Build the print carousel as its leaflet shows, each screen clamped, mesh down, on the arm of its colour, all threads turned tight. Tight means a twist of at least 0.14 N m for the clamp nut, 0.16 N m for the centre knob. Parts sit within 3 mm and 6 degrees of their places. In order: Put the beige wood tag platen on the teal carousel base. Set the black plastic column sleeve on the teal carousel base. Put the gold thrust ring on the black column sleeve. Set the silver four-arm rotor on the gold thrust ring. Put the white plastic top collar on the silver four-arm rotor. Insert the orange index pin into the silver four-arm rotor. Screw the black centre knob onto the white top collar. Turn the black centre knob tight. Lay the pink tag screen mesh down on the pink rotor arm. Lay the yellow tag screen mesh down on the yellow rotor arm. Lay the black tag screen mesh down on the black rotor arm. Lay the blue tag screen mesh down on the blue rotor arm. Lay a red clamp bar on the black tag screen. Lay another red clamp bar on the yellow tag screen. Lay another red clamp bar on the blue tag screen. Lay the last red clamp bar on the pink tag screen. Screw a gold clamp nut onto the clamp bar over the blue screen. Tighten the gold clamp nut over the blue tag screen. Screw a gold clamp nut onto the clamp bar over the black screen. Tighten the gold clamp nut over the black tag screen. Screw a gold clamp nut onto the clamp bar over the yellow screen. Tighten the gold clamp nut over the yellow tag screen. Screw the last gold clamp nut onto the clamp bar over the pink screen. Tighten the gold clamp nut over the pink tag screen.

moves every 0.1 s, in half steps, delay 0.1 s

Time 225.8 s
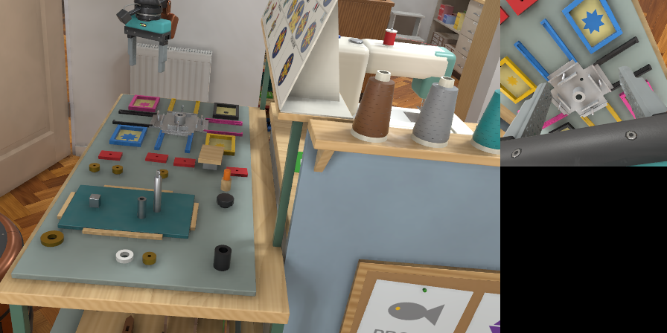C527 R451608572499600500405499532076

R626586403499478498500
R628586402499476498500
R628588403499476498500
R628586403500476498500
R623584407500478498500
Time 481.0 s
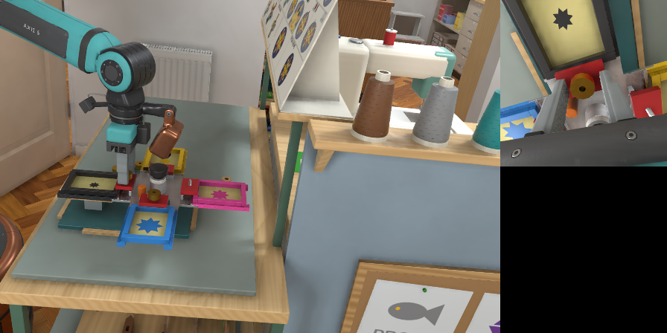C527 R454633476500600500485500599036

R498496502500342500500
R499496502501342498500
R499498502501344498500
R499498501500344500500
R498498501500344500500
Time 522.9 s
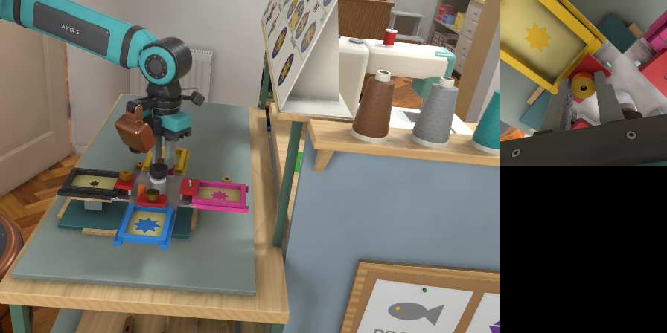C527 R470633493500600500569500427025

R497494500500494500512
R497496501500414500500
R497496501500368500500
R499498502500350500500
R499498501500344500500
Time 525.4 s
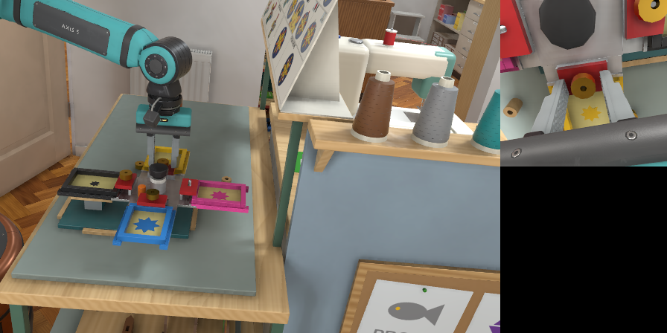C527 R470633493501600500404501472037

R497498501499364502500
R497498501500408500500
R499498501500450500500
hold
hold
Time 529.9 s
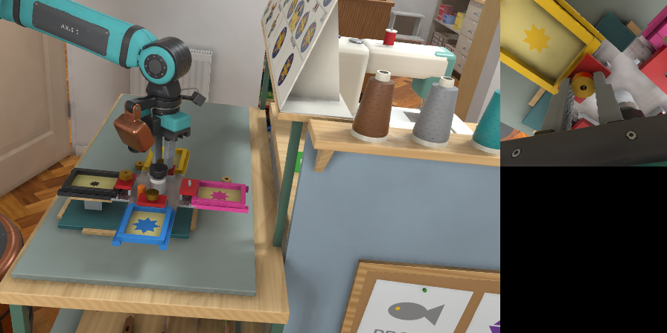C527 R470633493501600500577499437023

hold
hold
hold
hold
R498496501500498500512
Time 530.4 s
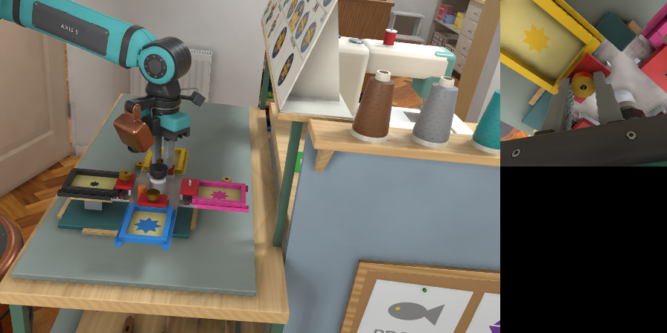C527 R470633493500600500580500440023

hold
hold
R498498501
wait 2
R497472502500494500500
R496450505500484500500
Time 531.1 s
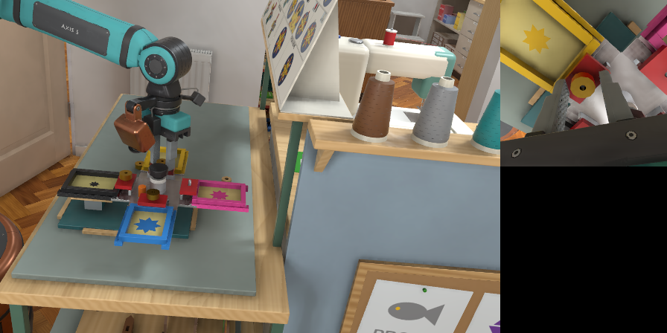C527 R470633493500600500581500441035

R492444513500454500500
R486458522500420500508
R481480531500384500500
R477494536499360498500
R477504539499346498500
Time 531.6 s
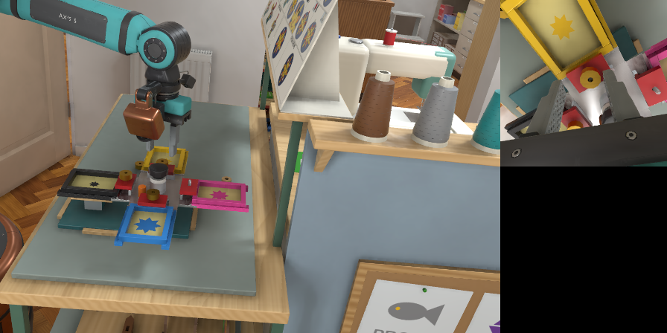C527 R468626497500600500599500488043

R475506541500340500500
R476508542498338500500
R475506542498338499500
R474508543500338500500
R474508541500338500500
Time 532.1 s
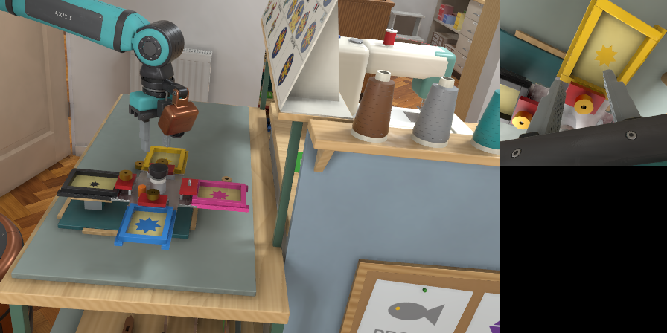C527 R464628504500600499560500580043

R475508544500338500500
R475508542500338500500
R477508542500338500500
R476508540500338500500
R475506542500338500500
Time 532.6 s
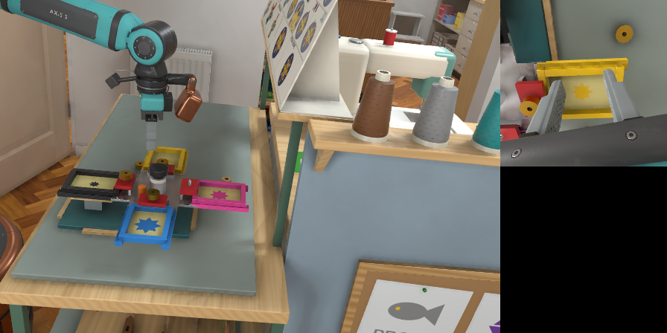C527 R460630512501600499460501592043

R475506542500338500500
R475508541500338500500
R475508541501338501500
R476508542501338502500
R476506541501340502500
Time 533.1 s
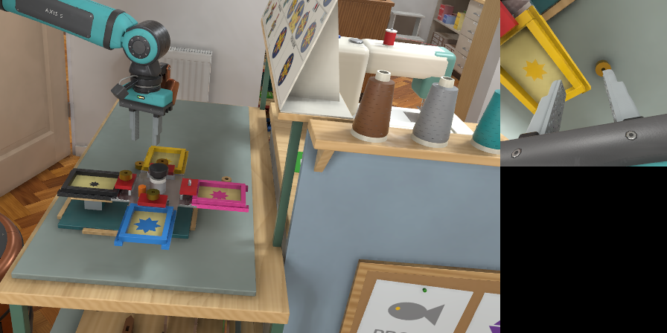C527 R456632520501600500400501510043

R477508536500354500500
R480514532500376500500
R486538525500406500500
R490564520500432500500
R492578512500458500500
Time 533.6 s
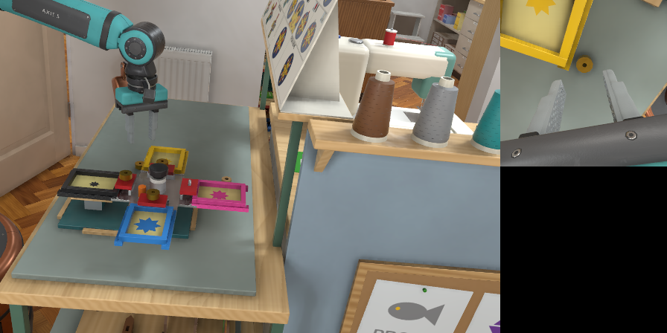C527 R452637525501600500423500436043

R495572506500476500500
R496548504
R497526503
hold
hold
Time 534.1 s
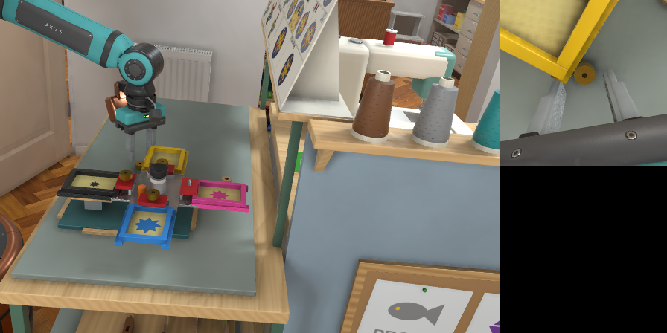C527 R452647526500600500430500429043

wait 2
R499512499
R497526497
R497536497500498500500
R497536500
R497526500
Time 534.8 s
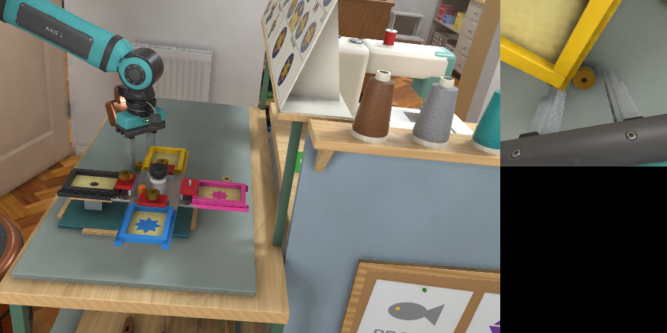C527 R452651526500600500430500428043

hold
hold
hold
R499498501500500500460
R499498501500500500460
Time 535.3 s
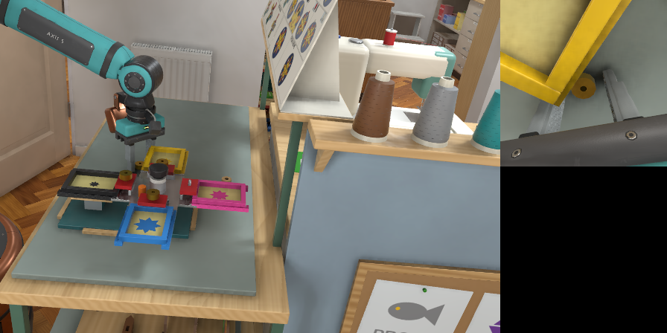C527 R452654526500600500431500428043

R499498501500500500467
hold
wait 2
R499474501
R499450501
R499420501
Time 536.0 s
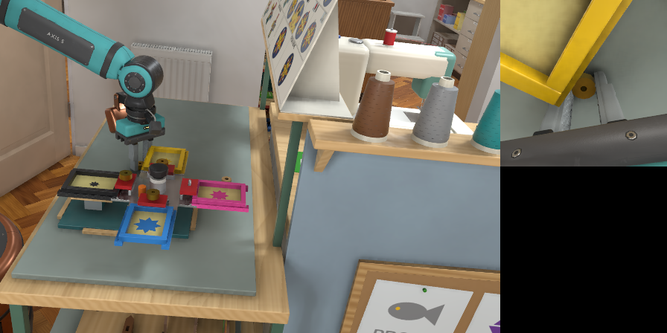C527 R452653526500600500431500428025

R497404500
R500396497
R507396487
R525410462500498500500
R548428432500494500500
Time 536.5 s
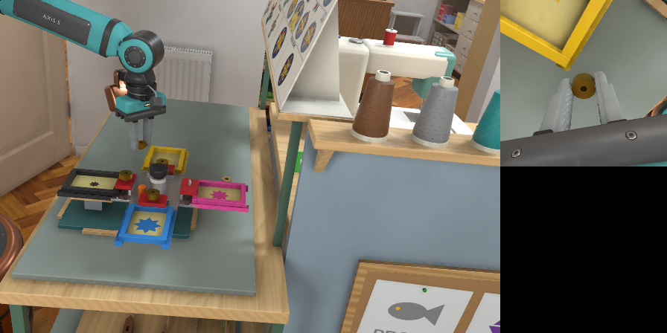C527 R453635525500600500431500428025

R570448402500492500500
R585460383499490501500
R591464372497488500500
R593466368497488500500
R594470367499488498500
